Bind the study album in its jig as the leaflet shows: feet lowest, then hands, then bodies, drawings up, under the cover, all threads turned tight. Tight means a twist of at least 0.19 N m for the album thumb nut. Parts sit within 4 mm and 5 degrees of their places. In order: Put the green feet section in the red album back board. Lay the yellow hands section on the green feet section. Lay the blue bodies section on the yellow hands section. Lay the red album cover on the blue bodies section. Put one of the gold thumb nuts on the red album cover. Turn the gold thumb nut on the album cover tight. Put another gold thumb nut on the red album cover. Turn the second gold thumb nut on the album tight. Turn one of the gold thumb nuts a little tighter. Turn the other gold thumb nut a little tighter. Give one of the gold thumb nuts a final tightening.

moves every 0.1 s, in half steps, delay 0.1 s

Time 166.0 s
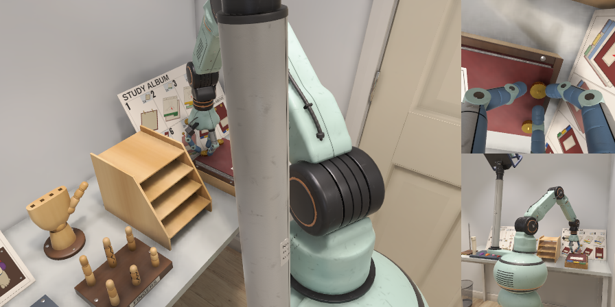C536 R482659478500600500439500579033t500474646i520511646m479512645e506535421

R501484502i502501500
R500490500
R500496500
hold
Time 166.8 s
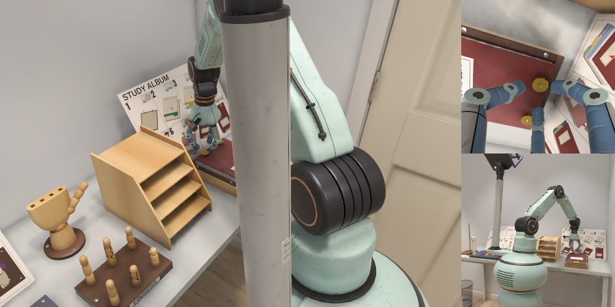C536 R483656479500600500430500571040t500472646i524514647m476514647e507533420

R518502527500416500500t500504499i495497498m505497498
R520504530501408502500t500498501i501501501m499501501
R522502531501404502500t500503500i497498499m504498499
R524502534500402500500t500499501i502501501m497501501
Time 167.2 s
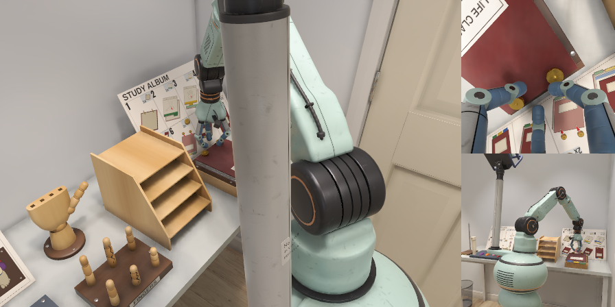C536 R487657485500600500401500516034t500474646i521512646m479512646e509536423

R527502537500402500500
R524506534503408500500
R519510528503414500500
R510518518500434500500
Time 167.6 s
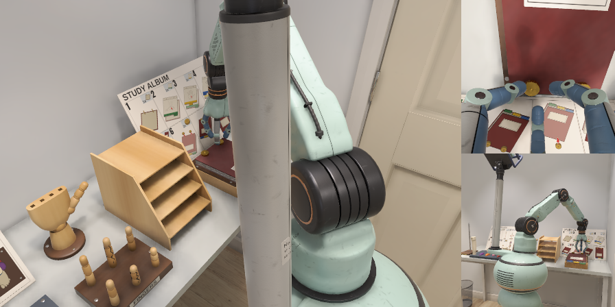C536 R493658493500600500415500447036t500473647i522513646m477513646e512540427

R504520507500454500500
R500520500500474500500
R500512500
R500506500
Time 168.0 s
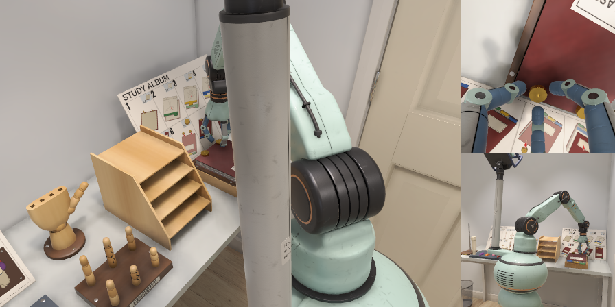C536 R494662494500600499435499424037t500473647i522513646m477513646e512543430

hold
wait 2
Rt500505500i496498500m504498500
hold
Rt500505500m504498500
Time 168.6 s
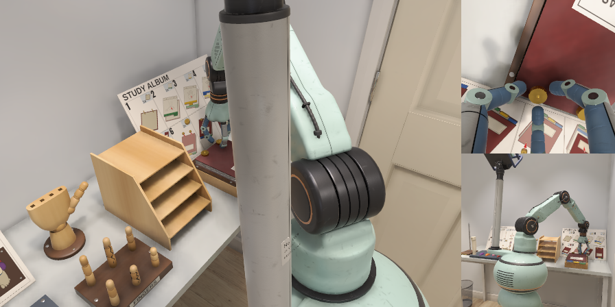C536 R494662494500600499435500424036t500474647i522513646m477513647e512544430

Rt500505500i496498500m504498500
Rt500505500i496498500m504498500
Rt500505500i496498500m504498500
Rt500500499i496497500m504498500
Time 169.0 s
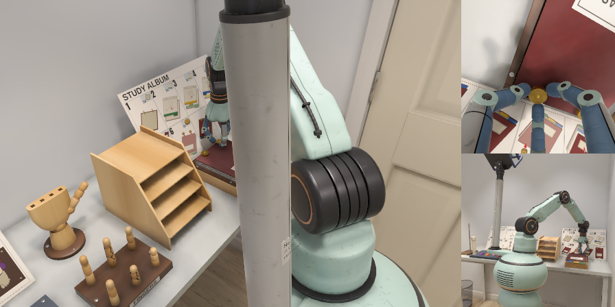C536 R494662494500600499435500424024t500480647i517510646m482510647e512544430

Rt500504498i496497498m505497498
Rt500510495i489493493m512493493
Rt500517492i482490488m519489488
R500500500500508500500t500517492i481489488m519489488
R500500500502524499500
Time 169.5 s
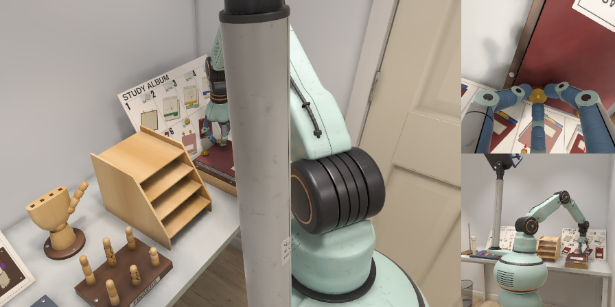C536 R494662494500600499434499425020t500482646i515509646m485509646e512544430

R500500500500536500500
R500500500500540500500
R500500500500542500500
R500498500500540500500
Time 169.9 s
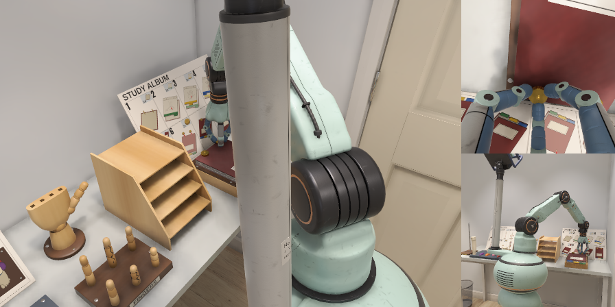C536 R494662494500600500417500445019t500482646i516508646m485509646e512544430

R500498500500540500500
R500500500500540500500
R500500500500540500500
R500498500500540500500
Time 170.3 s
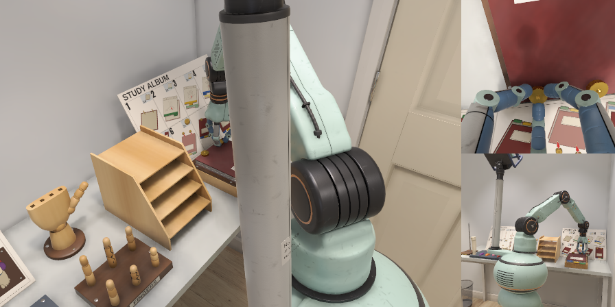C536 R494662494500600500404500473019t500482646i516508646m485509646e512543430

R500498500500540500500i481491489m517487489
R500500500500540500500
R500500500500540500500
R500498500500540500500
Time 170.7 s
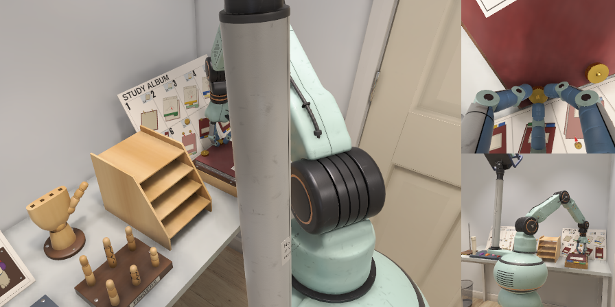C536 R494662494500600500400500503019t500482646i516508646m485509646e512543430

R500498500500540500500
R500500500500540500500
R500500500500532500500
hold
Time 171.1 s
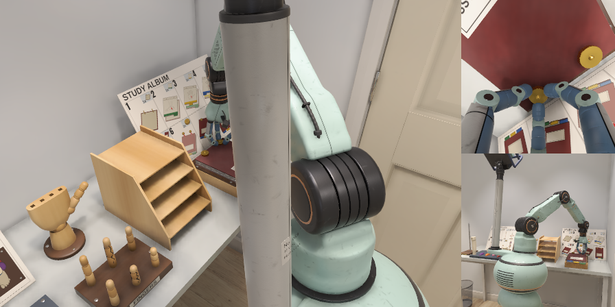C536 R494662494500600500405500532019t500482646i516508646m485509646e512543430

hold
hold
R500498500500514500500i480492489m516486489
R500498500500526500500
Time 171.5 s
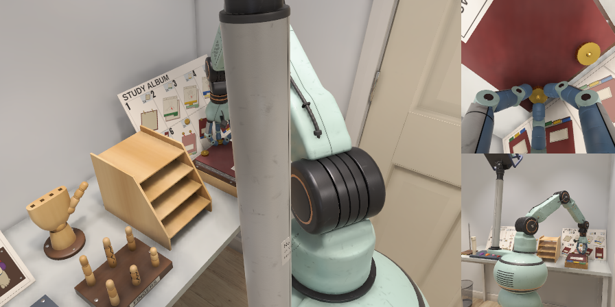C536 R494662494500600500407500536020t500482646i516508646m485510646e512543430

R500500500500530500500
R500500500500530500500
R500498500500530500500
R500498500500530500500i479493489m516485489
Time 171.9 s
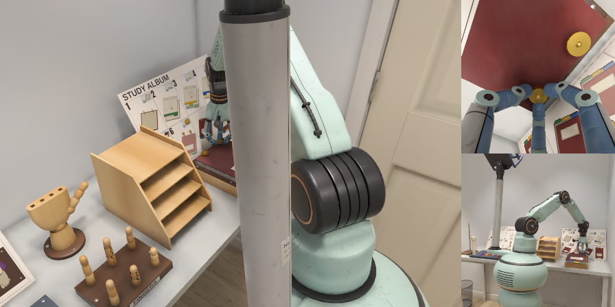C536 R494662494500600500417500556020t500482646i516508646m485510646e512544430

R500500500500530500500
R500500500500530500500
R500498500500518500500i479494489m515484489
hold
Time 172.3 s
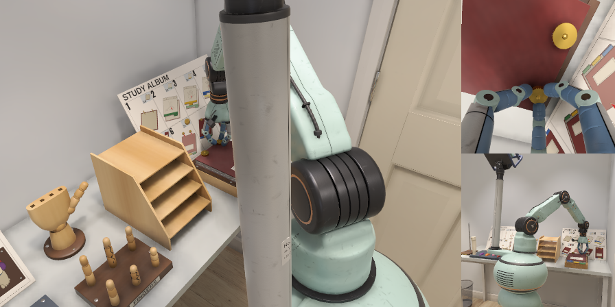C536 R494662494500600500430500572020t500482646i516508646m486510646e512544430

hold
R500500500500514500500
R500500500500526500500i478495489m515483489
R500498500500528500500
